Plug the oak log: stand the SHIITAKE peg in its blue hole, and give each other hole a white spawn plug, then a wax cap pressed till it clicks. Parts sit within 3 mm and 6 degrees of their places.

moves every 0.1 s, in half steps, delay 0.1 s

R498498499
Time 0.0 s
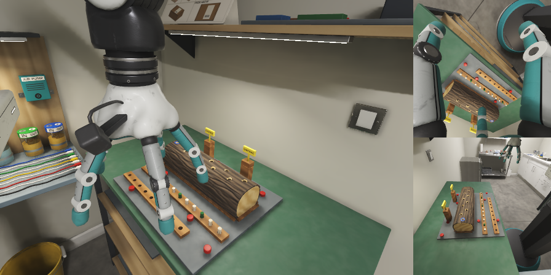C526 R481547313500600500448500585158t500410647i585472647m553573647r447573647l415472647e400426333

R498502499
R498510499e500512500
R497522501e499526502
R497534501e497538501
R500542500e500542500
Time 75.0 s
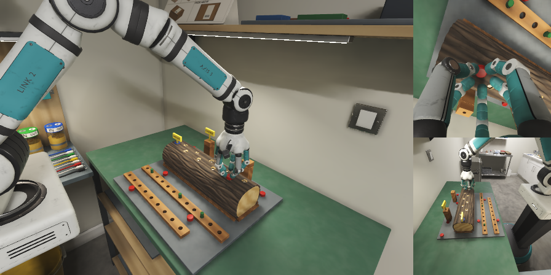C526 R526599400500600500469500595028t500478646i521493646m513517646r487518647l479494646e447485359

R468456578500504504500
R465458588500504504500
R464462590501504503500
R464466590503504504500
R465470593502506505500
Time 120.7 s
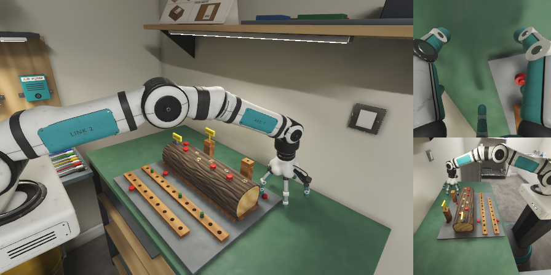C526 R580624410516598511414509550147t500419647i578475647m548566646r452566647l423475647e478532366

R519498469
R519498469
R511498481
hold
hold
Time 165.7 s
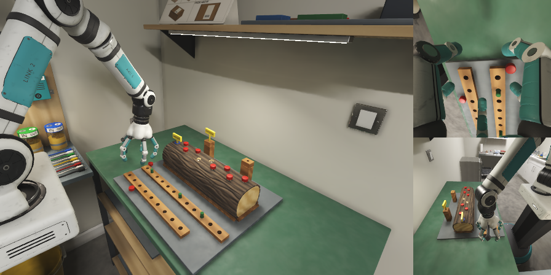C526 R434616447483598491594513467100t500440647i555482646m534547647r467546646l445482647e418483383

R520492509491484500500t500506500i489504500m493490500r507491500l511503500
R518494508491482500500t500508500i489504500m493490500r507491500l511504500
R518496510494482499500t500509500i489503500m493490500r507490500l511504500
R518498510494482499500t500510500i489503500m493490500r507490500l511504500
R518500510491482500500t500511500i489503500m493491500r507491500l512504500
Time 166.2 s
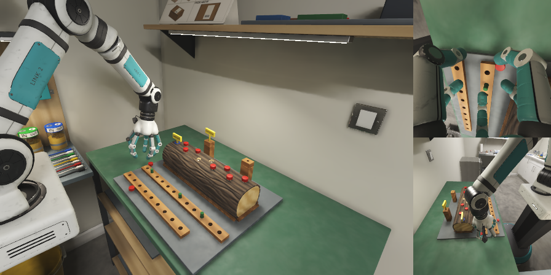C526 R439615450486597481598511482070t500451647i539487646m524533647r477532646l461488647e420487388

R518504508491482500500t500511500i489504500m493491500r507491500l512504500
R520506509493484501500t500511500i489504500m493490500r507491500l512504500
R517510507494486499500t500511500i494502500m497495500r503496500l505501500
R511514504496488500500t500511500i495501500m497495500r503496500l505501500
R505514503497492501500t500509500i499500500m499499500r500499500l501500500
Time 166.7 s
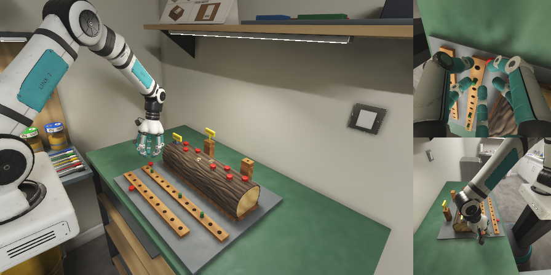C526 R444617453490595472599510496040t500468647i525492647m515521647r485521647l475492647e422493394

R503514499498496499500t500503499i493502498m495494498r504494498l508503498
Rt500501500i499501500m499499500r501499500l502501500
Rt500503500i499501500r501499500
Rt500505498i497501498m498497498r502497498l503501498
Rt500501500i500500501m501501500r499500500l499500500
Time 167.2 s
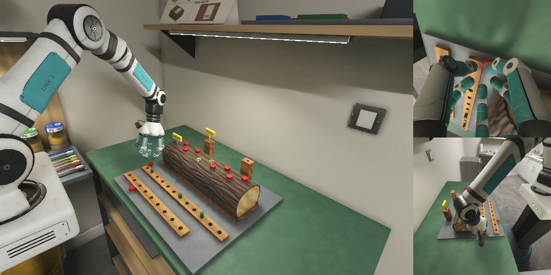C526 R445619453491595470600509499031t500475647i522493646m513518647r487518646l479493647e422496397

R501502498t500501500
R501520498
R501536498
R499540497
R499534497t500501500i497501499m499499500r501500500l501500500
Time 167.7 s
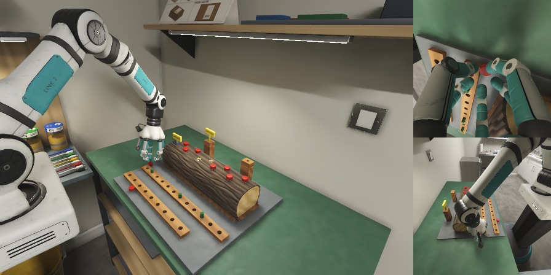C526 R445625453491595470600509499030t500477646i522493647m514519646r486518646l479493646e423498398

R499520497t500504500i494502499m497496500r503497500l504501500
R499506497t500504500
Rt500504500i495501500m497496500r502497500l505501500
Rt500504500m497496500r502496500l505502500
Rt500504500i500499500m501500500r502496500l505502499
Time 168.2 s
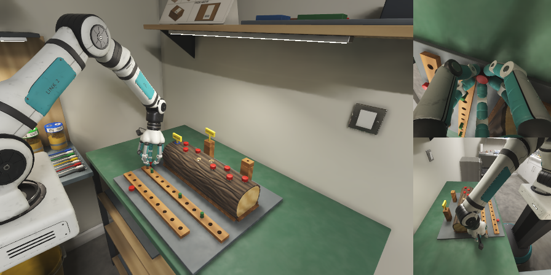C526 R445628453491595470600509499022t500481646i517495647m511515647r489516646l480494647e424501400

Rt500501499i497501498m498497498r501498499l504501498
R499500497
R499480497r501499498
R502452496l501500500
R508422493l502501499
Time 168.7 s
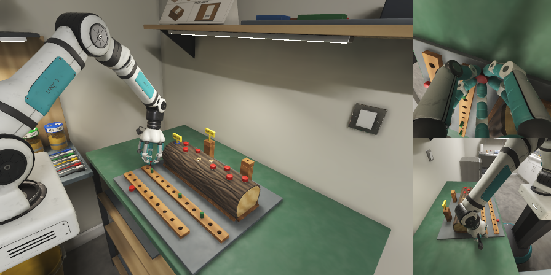C526 R445626453491595470600509499019t500483646i516494646m510514646r489514646l483494646e423500400

R519404490
R539402483
R556410476
R576426469
R587442466
